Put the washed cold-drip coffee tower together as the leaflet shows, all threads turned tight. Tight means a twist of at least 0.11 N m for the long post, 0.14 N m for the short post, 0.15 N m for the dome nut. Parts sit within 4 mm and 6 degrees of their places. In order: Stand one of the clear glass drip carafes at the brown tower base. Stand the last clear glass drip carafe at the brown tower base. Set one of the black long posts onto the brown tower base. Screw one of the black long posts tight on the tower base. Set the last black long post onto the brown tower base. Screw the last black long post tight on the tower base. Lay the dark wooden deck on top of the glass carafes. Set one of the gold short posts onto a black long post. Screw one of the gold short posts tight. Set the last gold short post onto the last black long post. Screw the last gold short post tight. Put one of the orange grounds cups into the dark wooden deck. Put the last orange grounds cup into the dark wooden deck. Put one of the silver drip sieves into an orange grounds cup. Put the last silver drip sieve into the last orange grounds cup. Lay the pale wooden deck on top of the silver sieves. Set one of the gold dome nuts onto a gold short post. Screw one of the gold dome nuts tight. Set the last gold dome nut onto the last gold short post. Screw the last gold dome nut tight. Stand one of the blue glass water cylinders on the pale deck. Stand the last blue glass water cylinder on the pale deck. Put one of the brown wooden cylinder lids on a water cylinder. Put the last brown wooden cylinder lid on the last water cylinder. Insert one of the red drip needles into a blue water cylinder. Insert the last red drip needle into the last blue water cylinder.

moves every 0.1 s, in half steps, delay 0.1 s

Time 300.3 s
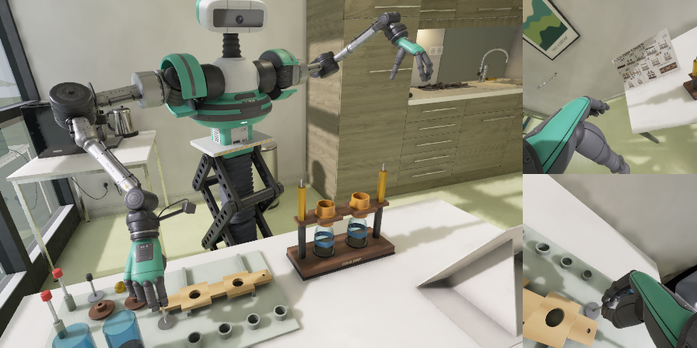C523 R438622372499600500524500403005t515537624i524556626m506558625r490540563l479539557e377525439 L629526526500600500438500578096t515512623i521394624m504394625r487393622l472396602e572515606

Rt502513495
Rr500500497l500500498
hold
R500488500m500493497r500501497l500500498
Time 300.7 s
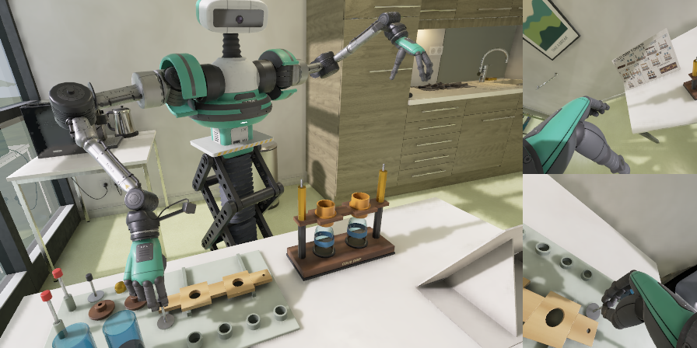C523 R438622372499600500524500403004t515537624i524555626m506557625r490540560l479540554e377525439 L629526526500600500438500578096t515512623i521394624m504394625r487393622l472396602e572515606

R500472500
R505454503
R513440506t501513496r500501499l500501499
R536438512501498498500
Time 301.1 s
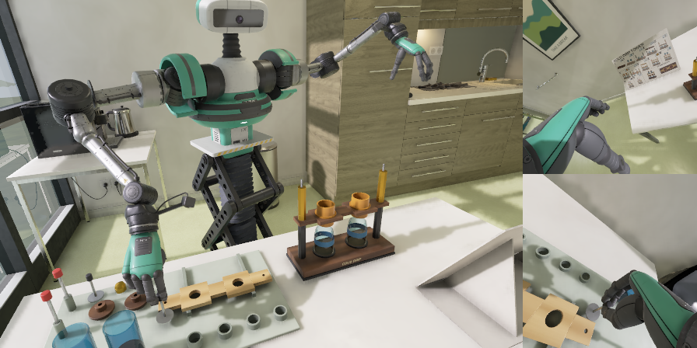C523 R438616372499600500524500403004t516537624i524555626m506557625r490541558l479540552e376522441 L629526525500600500438500578096t515512623i521394624m504394625r487393622l472396602e572515606

R564448518501494498500
R585458526502492501500r499501499l500501499
R594464530500492500500
R599466530500494500500
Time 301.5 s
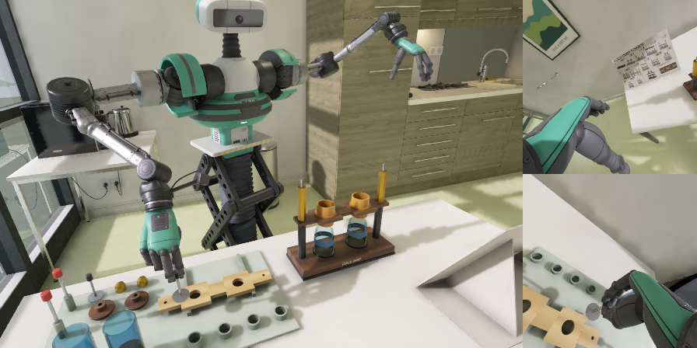C523 R450604376500600500527500404004t516537624i524555626m506557625r490541557l478541551e376522440 L629526526500600500438500578096t515512623i521394624m504394625r487393622l472396602e572515606

R599466530500494500500r500501499e540532466
R596464531500492500500
R596462531500492500500
R594466535500492500500
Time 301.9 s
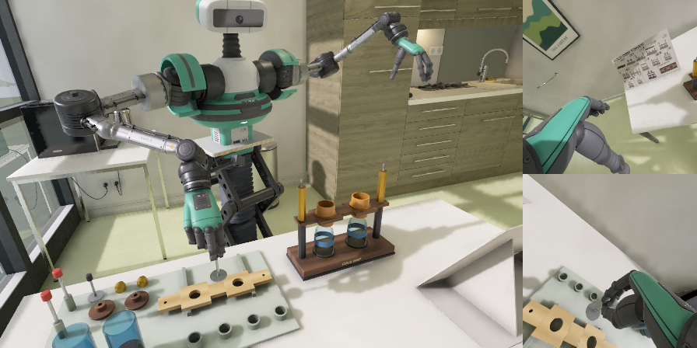C523 R472597382500600500532500405004t516537624i524555626m506557625r490542556l478542551e384529433 L629526526500600500438500578096t515512623i521394624m504394625r487393622l472396602e572516606

R596466535500492500500
R594466539500492500500
R594466541500492500500e573522470
R590466544500492500500e579514472
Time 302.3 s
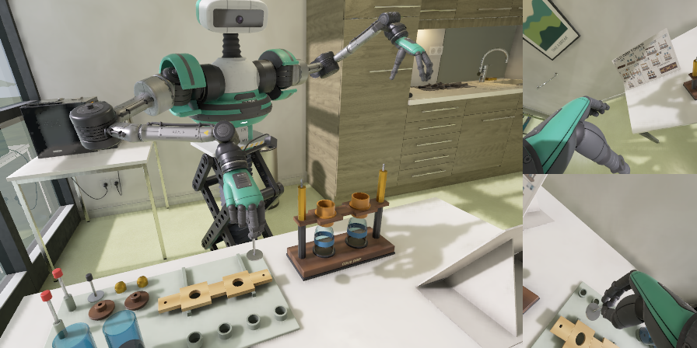C523 R493589390500600500537500407004t516537624i524555626m506557625r490543556l478542551e398536425 L629526526500600500438500578096t515512623i521394624m504394625r487393622l472396602e572516606

R589466545500494500500e582514476
R590466548501494498500e585512482
R589466550500492500500e590508486
R587464551500492500500e590502491
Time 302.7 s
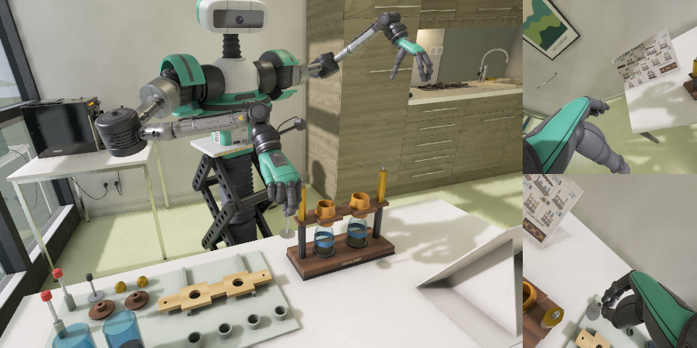C523 R513582399500600500542500409004t516537624i524555626m506557625r490543556l478542551e416539420 L629526526500600500438500578096t515512623i521394624m504394625r487393622l472396602e572516606

R585466554500492500500
R584466556501492498500
R583466558501492498500
R583466558498492499500
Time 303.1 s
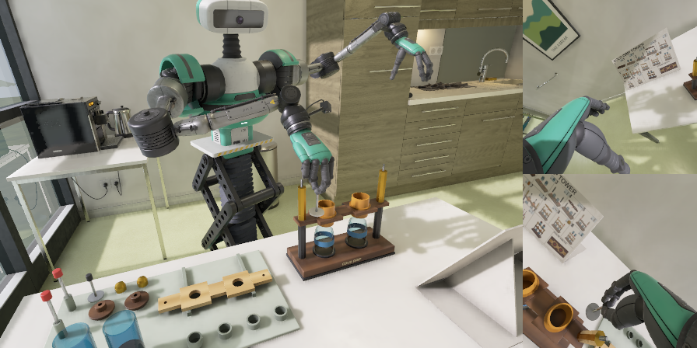C523 R532574411500600500547501412004t516537624i524555626m506557625r490543556l478542551e436539419 L629526526500600500438500578096t515512623i521394624m504394625r487393622l472396602e572516606

R583466558498494499500e591482518
R581466559500494500500e587478522
R580466556501492498500e583478529
R571480550
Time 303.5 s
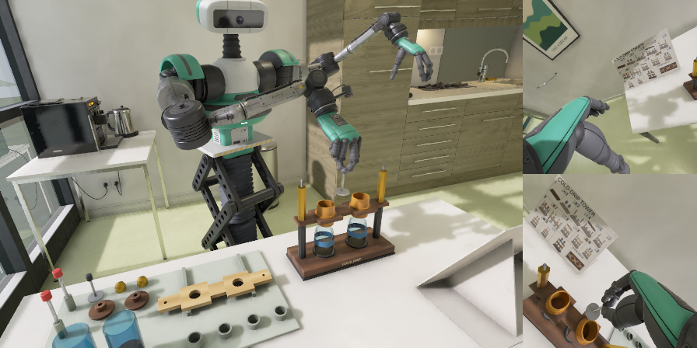C523 R550567424500600500552500415004t516537624i524555626m506557625r490543556l478542551e456536422 L629526526500600500438500578096t515512623i521394624m504394625r487393622l472396602e572516606

R558502542500496500500
R539524529500496500500
R520538514
R505540504
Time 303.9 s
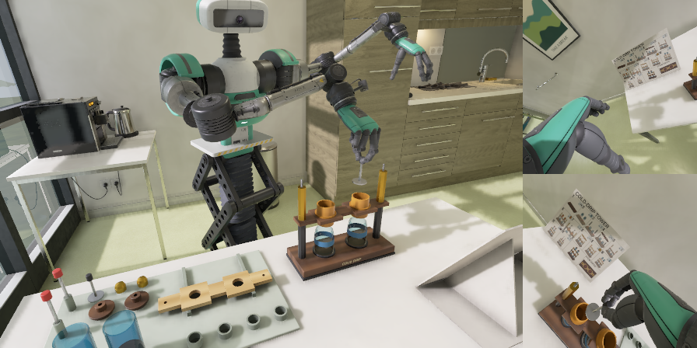C523 R563567433499600500555501417004t516537624i524555626m506557625r490543556l478542551e469535429 L629526526500600500438500578096t515512623i521394624m504394625r487393622l472396602e572516606

R498532499
R498518499
hold
hold
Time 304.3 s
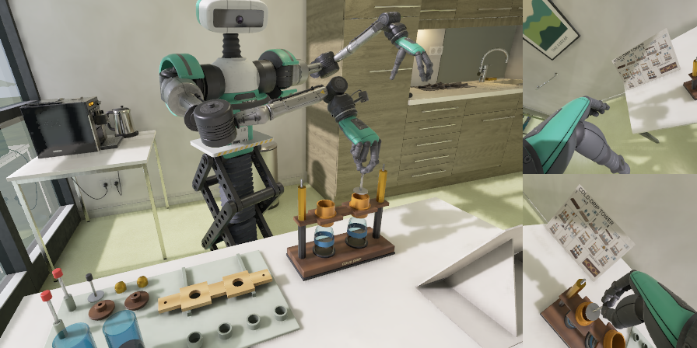C523 R564574433500600500555500417004t516537624i524555626m506557625r490543556l478542551e469538430 L629526525500600500438500578096t515512623i521394624m504394625r487393622l472396602e572516606

hold
R497502501498500499500t500513496
R499506502495500497500
R500510504495500497500
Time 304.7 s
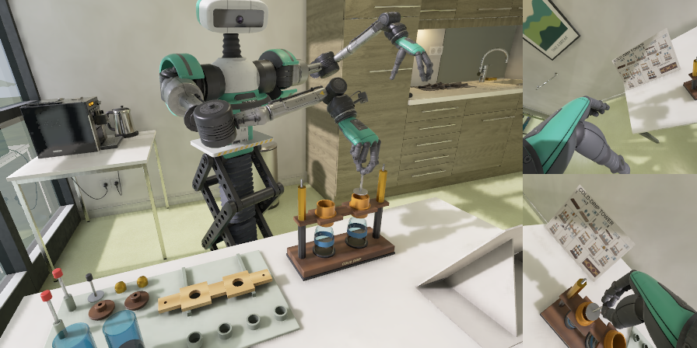C523 R564574433500600499555499417004t515537624i524555626m506557625r490543556l478542551e468538430 L629526526500600500438500578096t515512623i521394624m504394625r487393622l472396602e572516606

R499510506495500496500
R498510504
R498510499498500499500
R500510500
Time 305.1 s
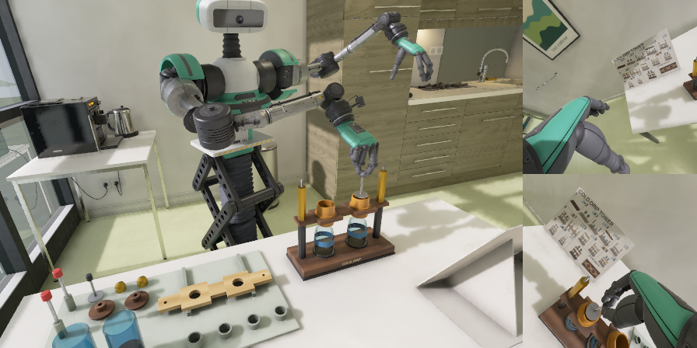C523 R564577434502600496555495417004t515537624i524555626m506557625r490543556l478542551e468540430 L629526526500600500438500578096t515512623i521394624m504394625r487393622l472396602e572516606

R500510500
R499512502
R498512499e499498497
R498510499
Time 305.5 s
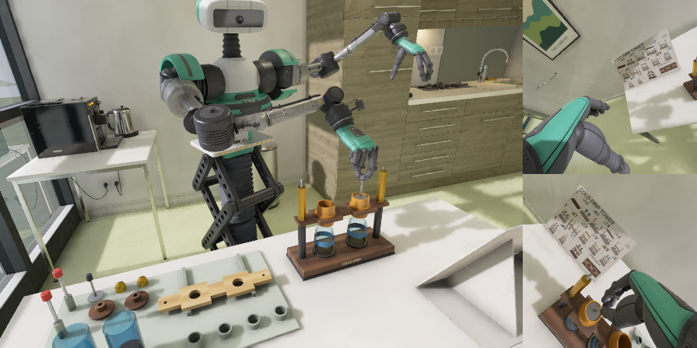C523 R564579434502600496555495417004t515537624i524555626m506557625r490543556l478542551e468541430 L629526526500600500438500578096t515512623i521394624m504394625r487393622l472396602e572516606

R498510499
R500510500
R500510500
R500510500
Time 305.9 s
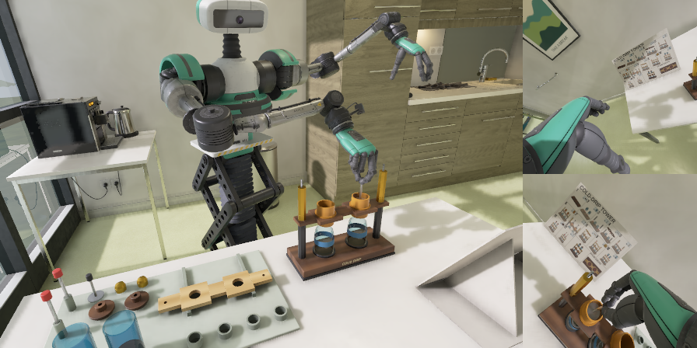C523 R564582434502600496555495417004t515537624i524555626m506557625r490543556l478542551e467541430 L629526526500600500438500578096t515512623i521394624m504394625r487393622l472396602e572516606

R500512500
R500512500
R498510499
R498508499
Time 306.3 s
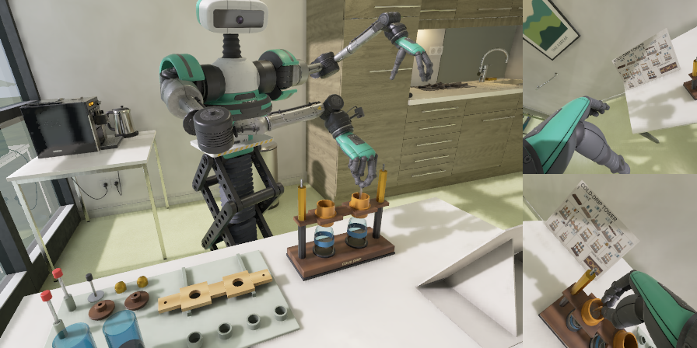C523 R564584434502600496556495417004t515537624i524555626m506557625r490543556l478542551e467542430 L629526526500600500438500578096t515512623i521394624m504394625r487393622l472396602e572516606

R500510500
R500510500
R500510500
R498510499
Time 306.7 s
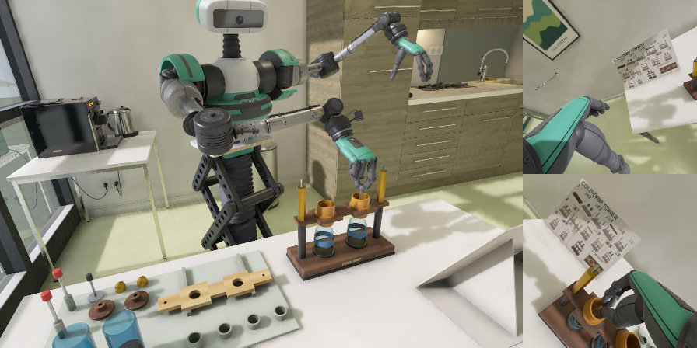C523 R564587434502600496555495417004t515537624i524555626m506557625r490543556l478542551e467544430 L629526526500600500438500578096t515512623i521394624m504394625r487393622l472396602e572516606

R500512500
R500512500
R499510502
R498510499
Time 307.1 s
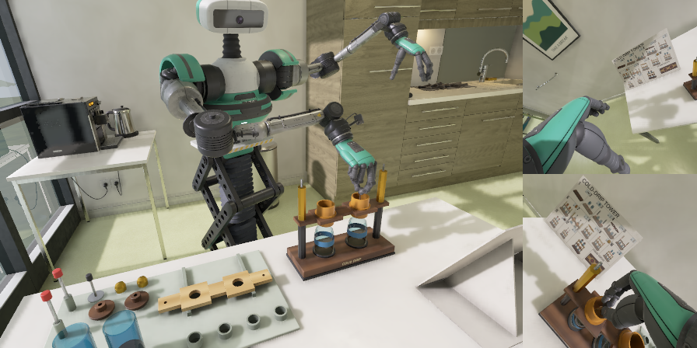C523 R564589434502600496556495417004t515537624i524555626m506557625r490543556l478542551e467545430 L629526526500600500438500578096t515512623i521394624m504394625r487393622l472396602e572516606

R498510499
R498510499
R500506500
hold
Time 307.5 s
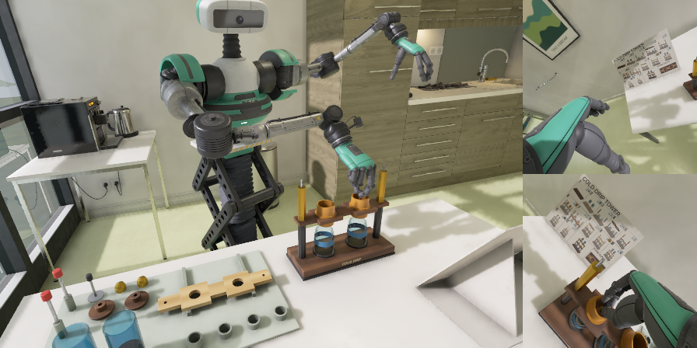C523 R564591434503600496555495417004t515537624i524555626m506557625r490543556l478542551e466546431 L629526526500600500438500578096t515512623i521394624m504394625r487393622l472396602e572516606

hold
Rt501511496i498493497m500494497
Rt500505499i499497499m500497499
Rt500499500i500501500m500501500
Rt500499500i500501500
Rt500499500i500502500m500502500
Rt500498500i500502500m500502500
Rt500496500i500505500m500505500r500500501
